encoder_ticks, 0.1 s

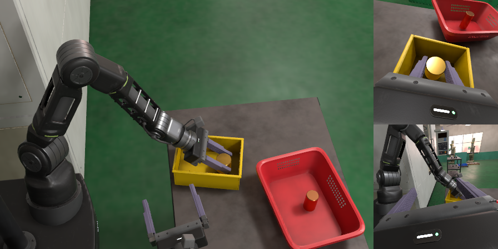R joints -107 -53 -95 119 17 56 75, 398 -15 268, -16 98 -7, 97 17 15, 110. L joints -27 24 -42 132 142 28 15, 581 225 46, 76 -16 -63, -21 -98 0, 47. Torso joints 582. Camera 411 -655 1356, 4 62 -78, 99 -10 -3
825,1447,964,3405,2236,2685,2896,110,1746,2321,1569,3551,3665,2364,2221,47,582

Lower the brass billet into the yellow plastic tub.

826,1447,964,3406,2236,2685,2895,110,1751,2338,1570,3552,3673,2380,2218,37,582
